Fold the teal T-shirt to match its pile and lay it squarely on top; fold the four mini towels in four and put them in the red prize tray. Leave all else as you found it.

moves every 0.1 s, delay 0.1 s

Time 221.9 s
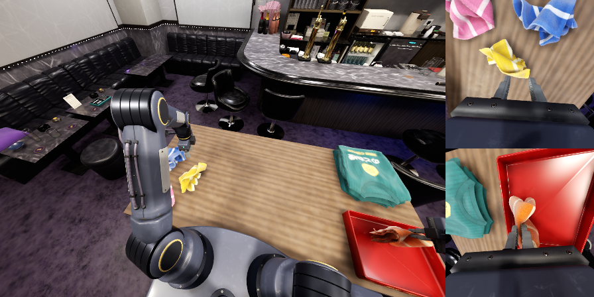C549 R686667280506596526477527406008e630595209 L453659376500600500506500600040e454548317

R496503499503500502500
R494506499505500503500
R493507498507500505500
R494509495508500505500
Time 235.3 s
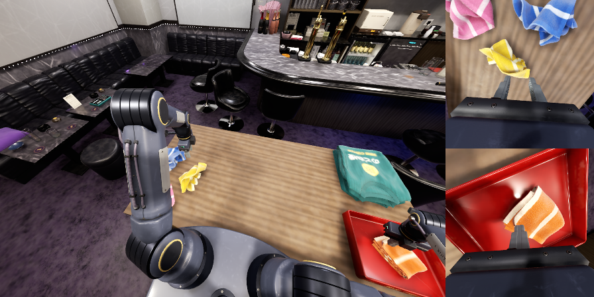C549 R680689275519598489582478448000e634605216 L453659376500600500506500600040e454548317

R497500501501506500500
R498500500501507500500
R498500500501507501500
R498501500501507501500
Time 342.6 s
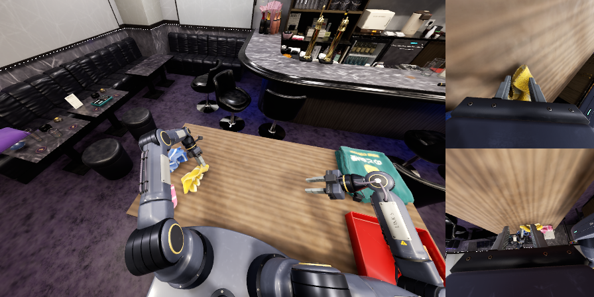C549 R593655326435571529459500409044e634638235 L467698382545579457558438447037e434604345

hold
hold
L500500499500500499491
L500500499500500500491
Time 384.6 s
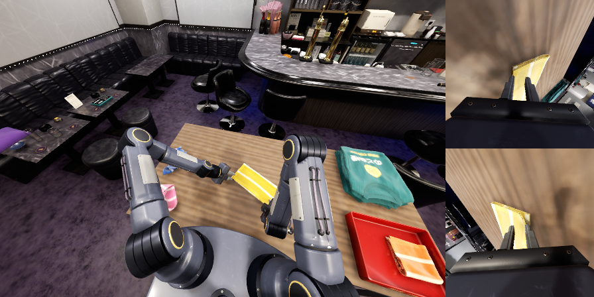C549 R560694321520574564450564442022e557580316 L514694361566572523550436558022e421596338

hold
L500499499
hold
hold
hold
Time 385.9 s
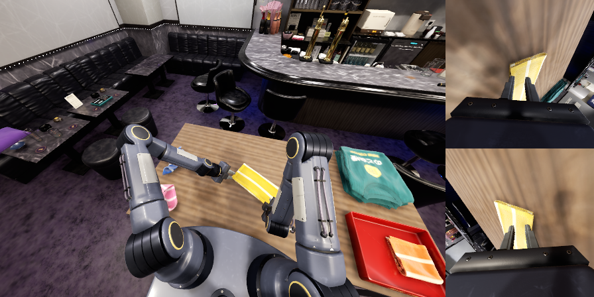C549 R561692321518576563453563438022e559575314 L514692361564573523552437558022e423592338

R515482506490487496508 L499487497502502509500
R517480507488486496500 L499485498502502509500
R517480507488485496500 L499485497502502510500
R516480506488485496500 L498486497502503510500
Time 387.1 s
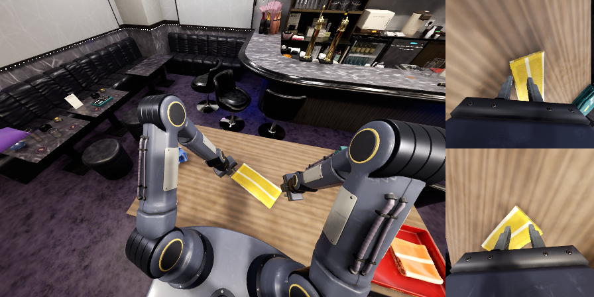C549 R577675330506596528511527404041e567545286 L512680359536590525578457546031e461557326

R503499507498482498500 L499499497501505504500
R503500507499481499500 L499500496501506504500
R503500507499481499500 L500500496501506503504
R503499507500480499500 L500500496501506503500
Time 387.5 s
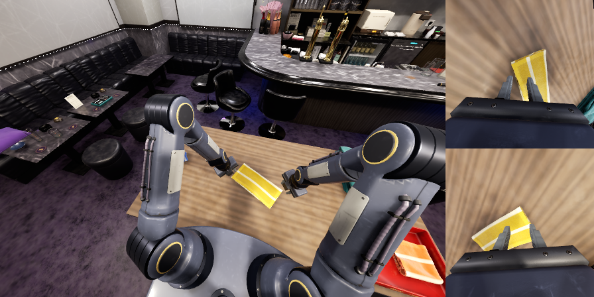C549 R578675334501597525539523411041e576547285 L512680358532592524584461538031e468555323

R502499507500480499503 L499499496501506503505
R502499507499481499500 L500499496502506503500
R502499506499481499500 L500499496502506503500
R502499506499480499500 L500499496501506503500
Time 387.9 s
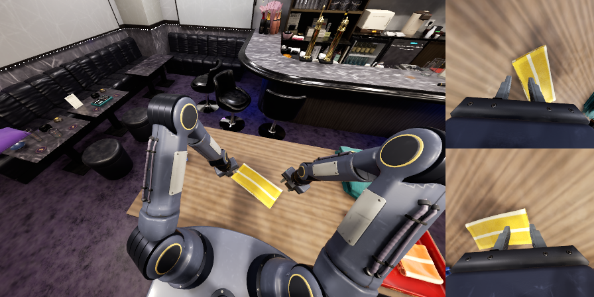C549 R579675336496597524560521423044e582549284 L512680356531592523588463531036e469554322

R502499506500481499500 L500499496501506503503
R502500506500481499500 L500499496501506503500
R502500506499481498500 L499500495501506503500
R502499506499481498500 L500500495501506502500
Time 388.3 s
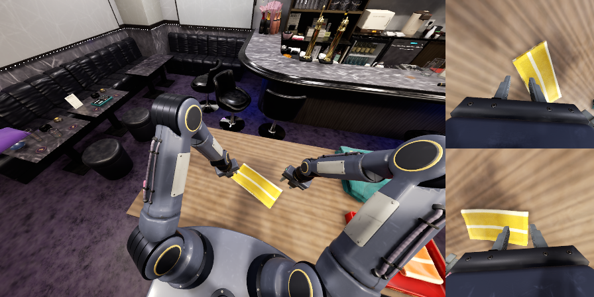C549 R580675339492597521579519442044e590552283 L512680355528593522592467523039e472553320

R501499506499481499500 L500500496501506502500
R501499505499481499500 L500499496502506503500
R502500505499481499503e515512500 L501499496502506503504
R502499504499481499500 L501499496501506503500
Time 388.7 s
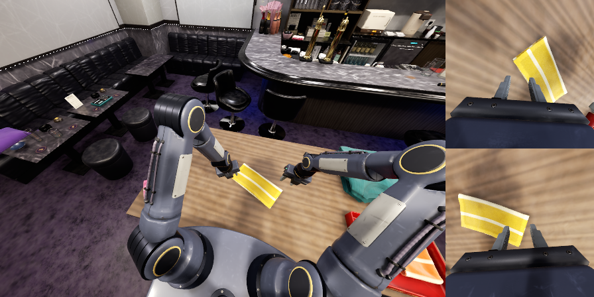C549 R581675342488598517593517466044e595556283 L512680353527594521594470514039e474553319

R502499504499481499500 L500499497501506503505
R501499505500481499500 L501499497501506503500
R501500505500480499500 L500500496501506503500
R501500504499480498500 L501500496502506503500
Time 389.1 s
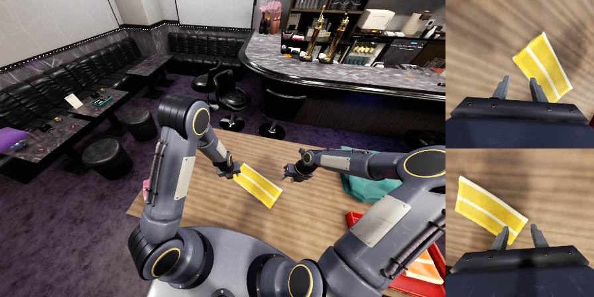C549 R582674344486598512598515492047e600559283 L513679352525595520596474506044e477552317

R501499504499482498500 L501499496502506502500
R500499502500489499500
L499499499500501501500
R499499499500499500500
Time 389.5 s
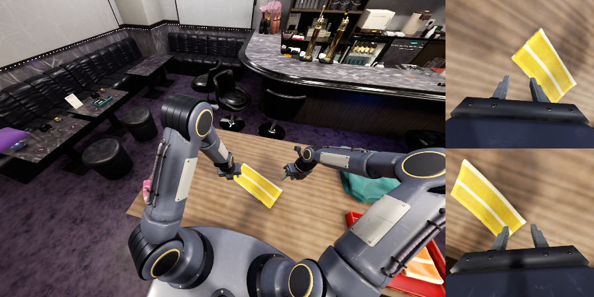C549 R583675345485599509598514513047e602562284 L513679351523595520597476499044e479552316

L499500499500500500500
hold
hold
hold
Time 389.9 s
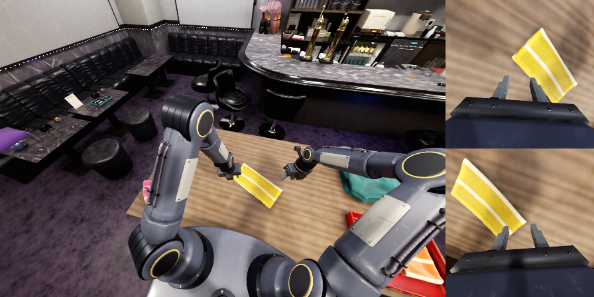C549 R583674345485599508598514513047e602563284 L513680351523595520597477499044e479552316

hold
R499499500
R498499500
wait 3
R500499501500492500500 L500499499500502501503
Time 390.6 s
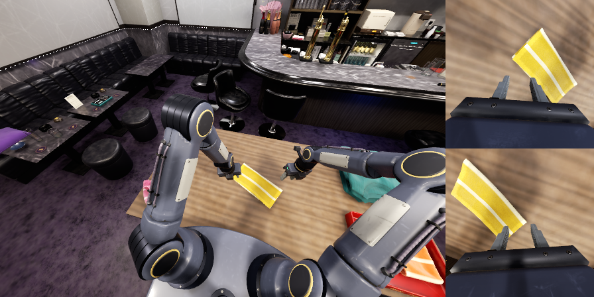C549 R582674345485599508598514513047e602563285 L513680351523595520597477499044e479552316

R501499503499484499503 L501499498501505502504
R502500503499480499500 L501499497501506503500
R502500503499481499500 L501500497501506503500
R501500503499481499500 L502499497502506503500
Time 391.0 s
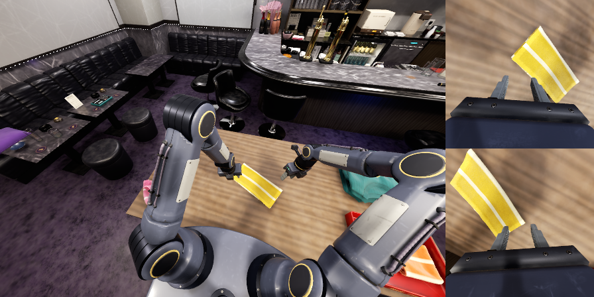C549 R583674347485599505595513530047e603565286 L513679351522596520598479494048e481551315

R501499504500481498500 L502499498502506503500
R500499503500481499500 L502499498501506503500
R500499503500480500500 L502500498501506502503
R499500504501480500500 L502500498501506502500
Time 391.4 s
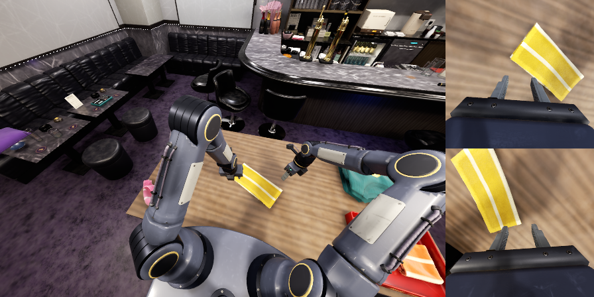C549 R583675348486599500583512554050e605568288 L514679350519596520598484485048e484551313

R498500504502481501503 L503501498501506502504
R497501504502481502500 L504501498501506501500
R496501504501480502500 L505501498501506501500
R494502504501481502500 L505501498501506501500
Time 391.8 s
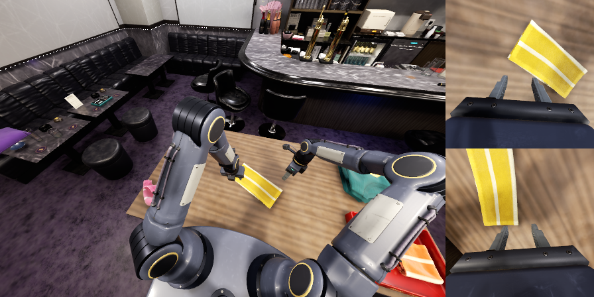C549 R583675350484599497565512575050e606572289 L516680350518596520596486476052e486552312

R493503504502481502500e505514506 L506502498501506502500
R493504505502481502500 L507503497501506502500
R493504505502481502500 L507503497501506501503
R491505505502480502500 L507503497501506501500
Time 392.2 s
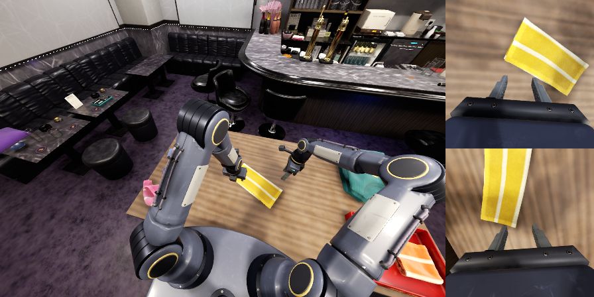C549 R581677352483598495542512590053e608577291 L519681349518596519594489468052e489553312

R490505505502481502500 L507503497501506501500
R488506505502481502503 L509504497501506502500
R488506506502481502500 L509505497501506502500
R488507505501480502500 L509505497501506501500
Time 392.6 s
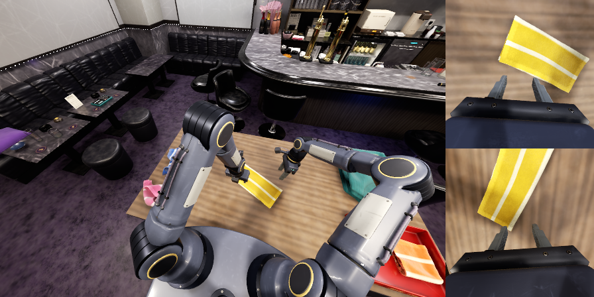C549 R577679355481598492515511598053e608581294 L522683348518597519591491460055e492555312

R487507506501480502500 L510505497501506501500
R486507505502481502500 L510505497501506501500
R485507505502481502500 L511505496501506502503
R486507505502481502500 L511505496501506501500
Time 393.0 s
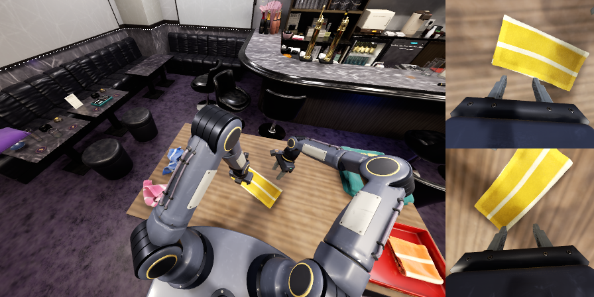C549 R572683357481598489484508598056e605588300 L527685347517597519587494451055e497557311

R486508506502481502503 L511505497501506501500
R485509506502481502500 L511506497501506501500
R484509505502481502500 L511506496501506502500
R484509504502481502500 L512506496501506501500
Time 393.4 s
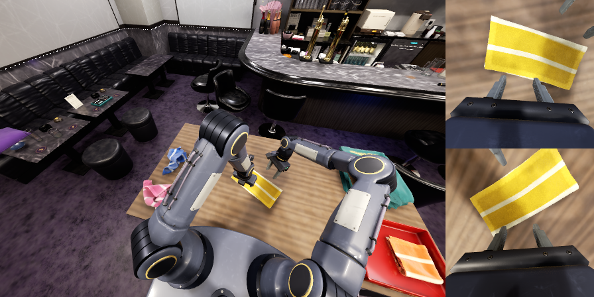C549 R567686360481597486461506592056e603592303 L531688346517597518583496445058e500559310

R484508505502481502504 L512506496501506501500
R484508506502481502500 L512506497501505501503
R484509505501481501500e489518511 L511506497501505502500
R487507504501485501500e491515509 L509505497501505501500
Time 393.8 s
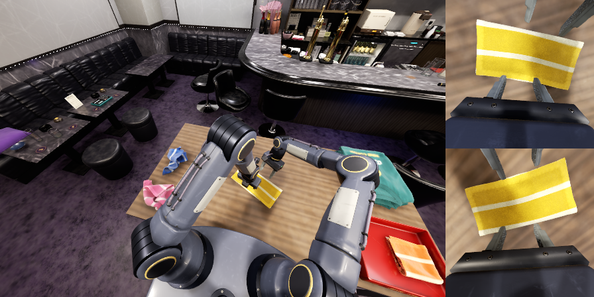C549 R561690362483597483437502578060e599597308 L537690345516597518579498438058e504563309

R490505502501489501500 L507503498501504501500
R494502501501494501500 L504501499500502500503
L501500499500500500503
L499499499500500500503
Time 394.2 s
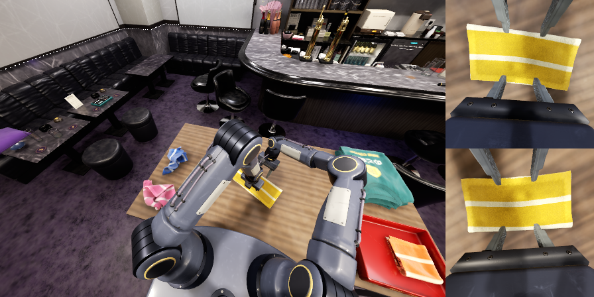C549 R557692363484597482425500566060e596602310 L540692344516597518575500434058e507565308

hold
hold
hold
R500507499 L499508499
R501514498500502500500 L499516498500501499500
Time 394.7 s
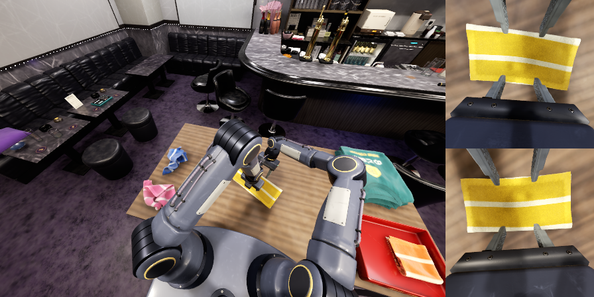C549 R556692363484597482425500566060e596602310 L540692344515597518575500434061e507565308

R502519497 L498520497
R501517497501502499500 L499517497500502499500
R500511497 L499511497
R500504498500501500500 L499504498
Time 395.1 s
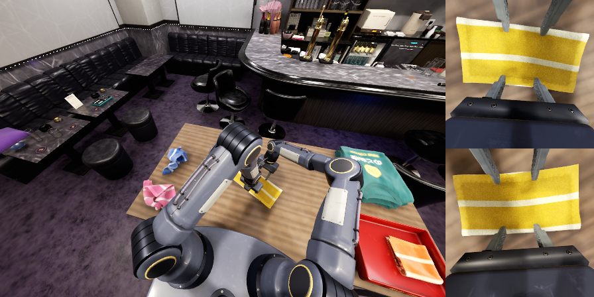C549 R557699363484597482426500567060e596605310 L540699344517597518574500433061e509570311

hold
R499499500
hold
hold
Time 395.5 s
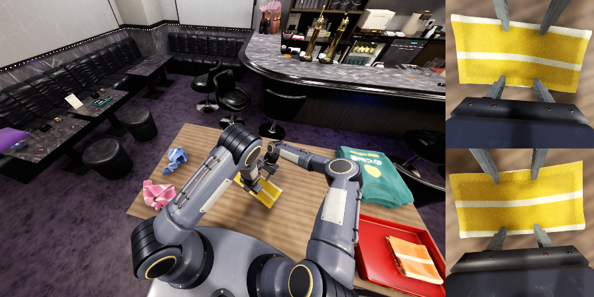C549 R557700363484597482427500568060e596606311 L539701343517597518574499432061e509571312

R499501499 L499500500
R499502498 L500501500
R499503498 L500502500
R498503498 L500502500
R498503499 L500502500500500500497
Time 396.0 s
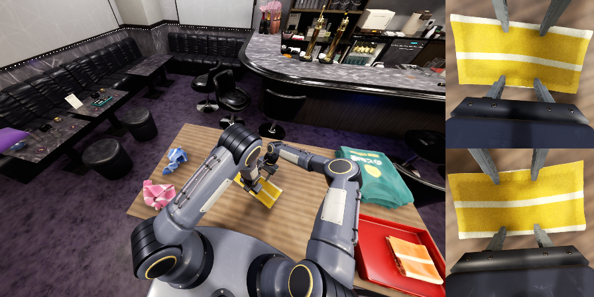C549 R557701362484597482427500568060e596606311 L540701343517597518574499432061e509571312

R498503499 L500502500500500500496
R499503498 L499502500500500500508
R499503498 L499502500
R499504498 L500502500
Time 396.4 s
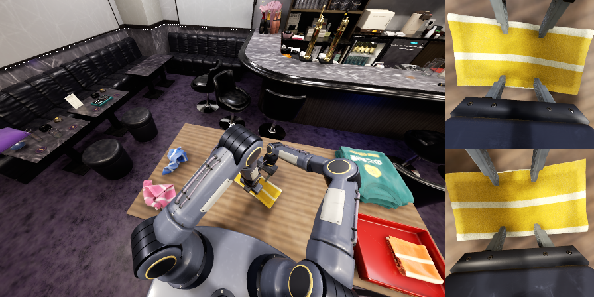C549 R557703362484597482427500568060e596607311 L540702344517597517574499432057e510572313

L500502499500500500503
L499502499
R499502498500500500490 L499502500500500500490
R499502498500500500490 L499502500500500500490
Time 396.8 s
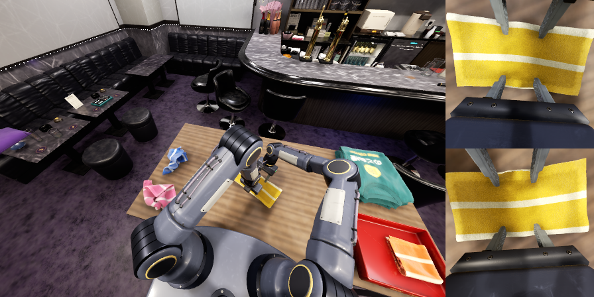C549 R557703362484597483427500568060e596607311 L540703344517597518574499432060e510573313

R499503498500500500490 L499501499500500500490
L499502499500500500496
R499502499499500500495 L499502499500500500495
hold
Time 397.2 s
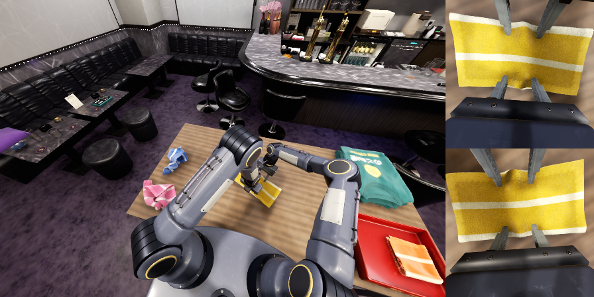C549 R557703362483597483427499568050e596607311 L540703344517597518574500432050e510573313

R499503498
hold
hold
R499502498
R499502498500499499492 L499503499500500500492
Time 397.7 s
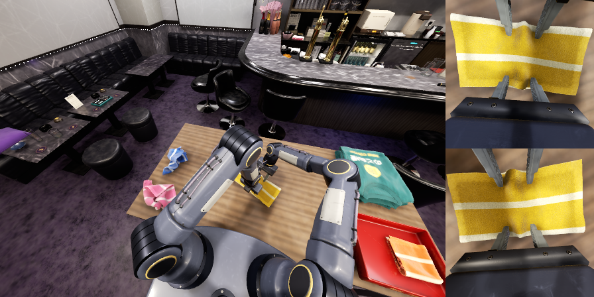C549 R557703362483597483427500568045e596608311 L540703344517597518574500432046e510573313

hold
L499502499
hold
R499503498499500500493 L498502499500500500493
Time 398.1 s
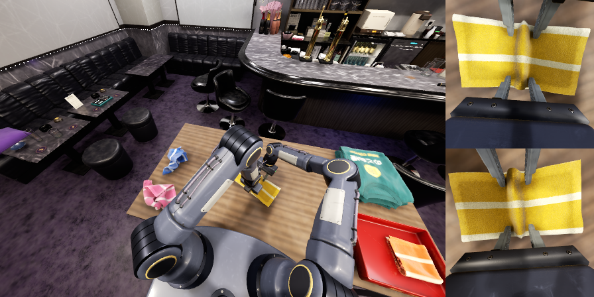C549 R557703362484597483426500568038e596607311 L540703344517597518574500432038e510573313

hold
R500503499500500500493 L498502499500500500493
hold
R500502498500500500493 L499503499500500500492
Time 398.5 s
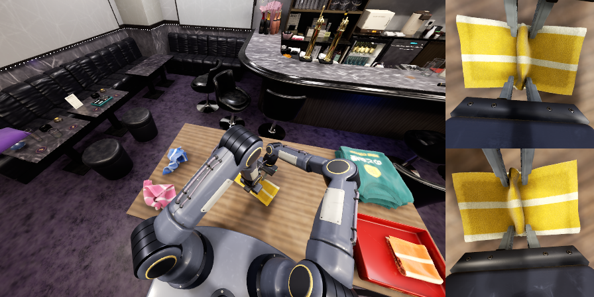C549 R557703362484597483426500568025e596607311 L540703344517597518574500432025e510573313

hold
R500503498500500499492 L499502499500500500493
hold
R500503499499500500494 L499502499500500501494
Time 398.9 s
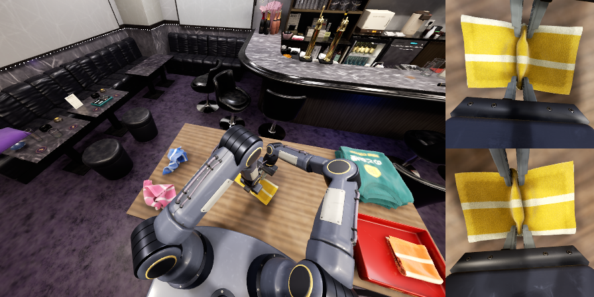C549 R557703362484597483426500568012e596607311 L540703344517597518574500432013e510573313

R500502499499500500494 L499502499500500501494
R500503498 L499502499500500500495
L498503499500500500495
hold
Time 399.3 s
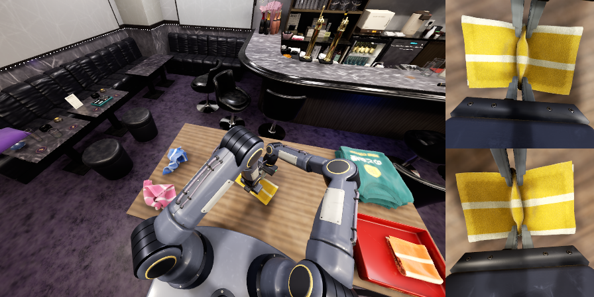C549 R557703362484597482426500568009e596607311 L540703344517597518574500432009e511573313

hold
R500502498 L499502499
hold
R500503498
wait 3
R500500498 L498499499
R500496498 L498496498
R499490498 L498491498
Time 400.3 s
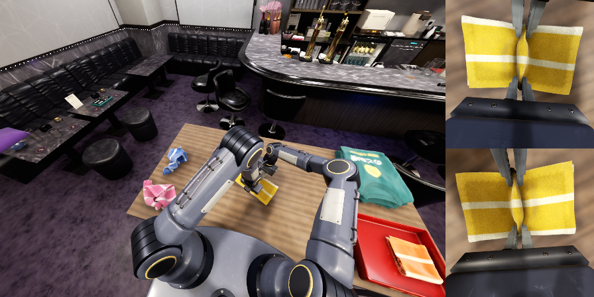C549 R557703362484597483426500568009e596607311 L540703344517597518574500432009e511573313

R499485499 L499486498499499500500
R499483499 L499483499
R499483499 L499483500
R499483499 L499483499
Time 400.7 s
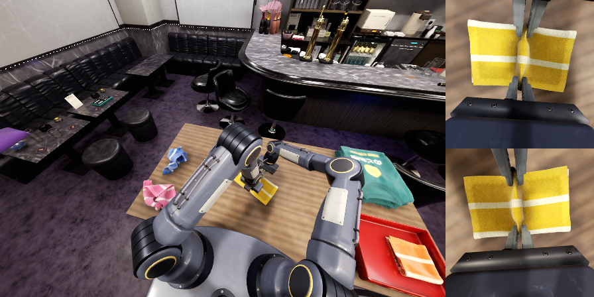C549 R557698362484597482426500568009e596604310 L540698344516597518574500433009e509569311

R500483499 L499484499
R500486498 L499487499
R499490499 L499491499
R499495500 L499494500
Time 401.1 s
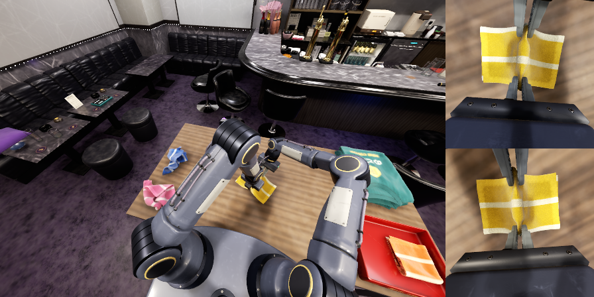C549 R557692362484597482426500568009e597599309 L540692344516597517574500433009e506564309

hold
hold
hold
hold
R499493499 L499494499
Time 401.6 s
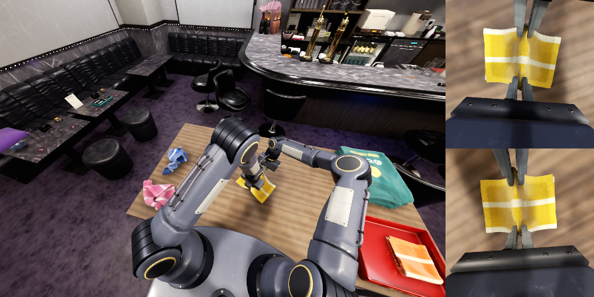C549 R557691362484597482426500568009e597599309 L540691344516597517574500433009e506563308

R499486499 L500487499
R499478499 L500478499
R499473499 L500473499
R499470500 L499471499
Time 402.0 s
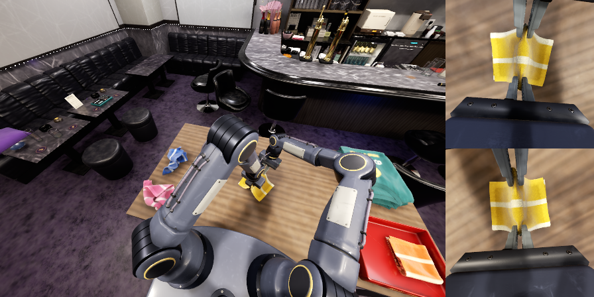C549 R557685362484597482426500568009e597596308 L540685344516597518574500433009e504560307

R499469500 L499470499500501500500
R499471500500503500500 L499472500501503500500
R499474499501506500500e504489493 L499475500501506500500
R501477500502509500500 L499478502502510500500
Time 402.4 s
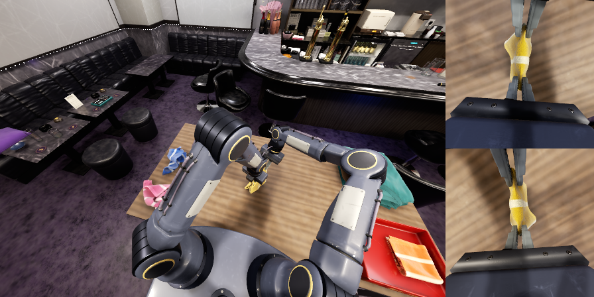C549 R556673362483597483428500570009e597589306 L540673344517597518572500431009e499553302

R504481499502512500500 L499481505502512500500
R504483499502514500500 L499483507503514500500
R506484499503515500500 L499484509503515500500
R507485498503515500500 L498485510503515500500
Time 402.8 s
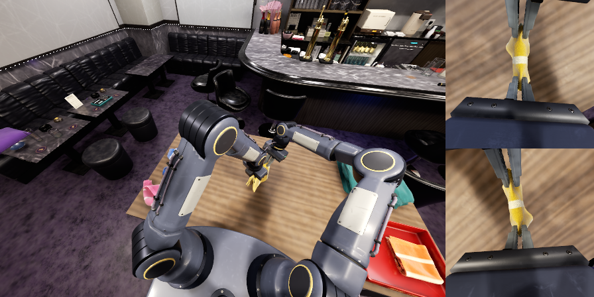C549 R558665362481598489441498581008e600583302 L540665346520596518559503419008e492548302

R508487498503514500500 L498486511503514500500
R507489498503514500500 L499489511503514500500
R507490498503514501500 L499490512503515500500
R506491498503514501500 L500492511503515500500
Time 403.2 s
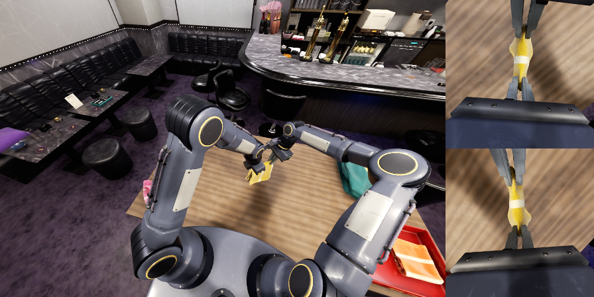C549 R561660361480598497458494591008e603577296 L540660351523596517542506409008e485547306

R505493499503514500500 L500493509503514500500
R504495499504514500500 L501495508504514500500
R503496499505514501500 L502495509505514501500
R503496498505514502500 L502496509506514501500
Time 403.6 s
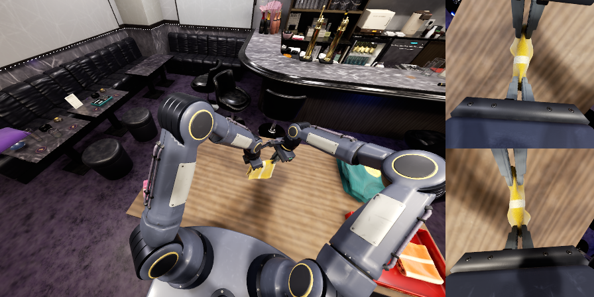C549 R564658361479598506477489597008e605572291 L540658355526595517523511403008e480548310

R503496498506513502500 L502497509506513502500
R503496498506514501500 L502497509506513501500
R502497498506513501500 L502497508506513501500
R502497498506513502500 L501497509506513501500
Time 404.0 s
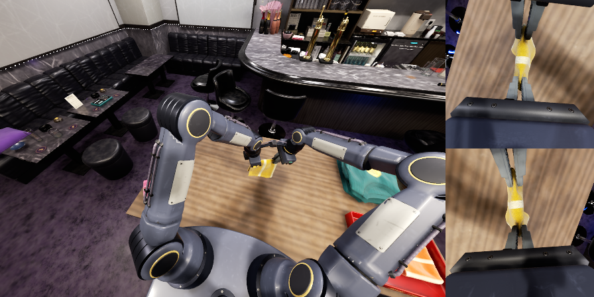C549 R565657361479596518496481598008e606567286 L541657359528594520505519402007e479549312

R502497497506513502500 L502497509506514502500
R502497497506514502500 L502498509506514502500
R501498497505513501500 L502498509506513501500
R501498498504511501500 L501499507505511501500
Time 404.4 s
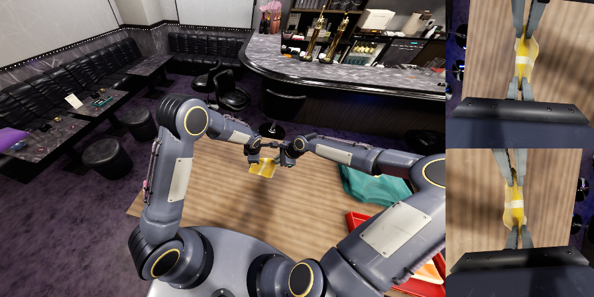C549 R566656360481594530514473595008e605562281 L542656363529593522486527405007e477550315

R500499498503508501500 L501499505504508501500
R500499498502505500500 L500499502
R499499499501502500500
R499499499 L499499499500501500500
